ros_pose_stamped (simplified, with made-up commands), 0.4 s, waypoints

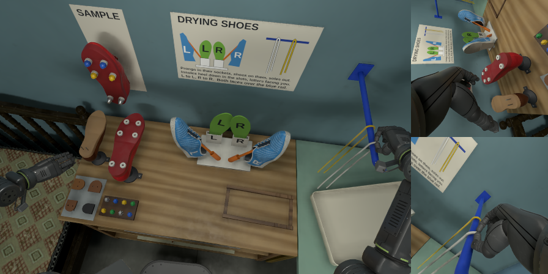R 544 -613 1274, 31 -2 -95, 95 -4 31, 0, tips 15 31 91, 16 44 93, 5 37 55, -9 35 48, -19 35 44. L 444 385 1092, 58 28 -77, -43 90 0, 81, tips 12 10 103, 18 -89 104, 3 -90 105, -11 -90 102, -23 -87 86. Base. Camera 151 -151 1953, 47 4 -88, 9 -100 1
right_pose: {position: {x: 0.5439, y: -0.6128, z: 1.2743}, orientation: {x: 0.714, y: 0.682, z: 0.108, w: 0.114}}
right_gripper: {position: 0.0000}
right_thumb: {thumb_x: 0.0150, thumb_y: 0.0307, thumb_z: 0.0910}
right_index: {index_x: 0.0161, index_y: 0.0436, index_z: 0.0926}
right_middle: {middle_x: 0.0052, middle_y: 0.0372, middle_z: 0.0546}
right_ring: {ring_x: -0.0087, ring_y: 0.0354, ring_z: 0.0483}
right_little: {little_x: -0.0187, little_y: 0.0348, little_z: 0.0438}
left_pose: {position: {x: 0.4440, y: 0.3847, z: 1.0919}, orientation: {x: -0.207, y: 0.917, z: 0.075, w: 0.334}}
left_gripper: {position: 0.0806}
left_thumb: {thumb_x: 0.0122, thumb_y: 0.0104, thumb_z: 0.1029}
left_index: {index_x: 0.0178, index_y: -0.0890, index_z: 0.1043}
left_middle: {middle_x: 0.0033, middle_y: -0.0895, middle_z: 0.1051}
left_ring: {ring_x: -0.0106, ring_y: -0.0903, ring_z: 0.1024}
left_little: {little_x: -0.0232, little_y: -0.0875, little_z: 0.0856}
base: {forward: 0.0000, left: 0.0000, turn_left: 0.000}

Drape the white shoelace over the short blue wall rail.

right_gripper: {position: 0.0003}
right_thumb: {thumb_x: 0.0150, thumb_y: 0.0359, thumb_z: 0.0887}
right_index: {index_x: 0.0169, index_y: 0.0385, index_z: 0.0893}
right_middle: {middle_x: 0.0049, middle_y: 0.0373, middle_z: 0.0541}
right_ring: {ring_x: -0.0088, ring_y: 0.0353, ring_z: 0.0483}
right_little: {little_x: -0.0177, little_y: 0.0349, little_z: 0.0432}
left_pose: {position: {x: 0.4440, y: 0.3847, z: 1.0918}, orientation: {x: -0.207, y: 0.917, z: 0.075, w: 0.334}}
left_index: {index_x: 0.0179, index_y: -0.0884, index_z: 0.1042}
left_middle: {middle_x: 0.0033, middle_y: -0.0897, middle_z: 0.1051}
left_ring: {ring_x: -0.0105, ring_y: -0.0903, ring_z: 0.1024}
base: {forward: 0.0000, left: -0.0001, turn_left: 0.000}
